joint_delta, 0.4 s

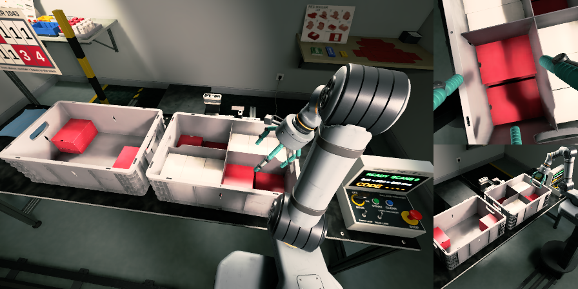R joints -12 25 10 124 9 64 13, 483 83 284, 0 37 -93, 86 47 19, 128. Torso joints 740. Base. Head 10 49. Camera 17 182 871, 65 12 -75, 17 -98 0

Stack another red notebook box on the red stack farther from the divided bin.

R465513534525496400554460 B500500500
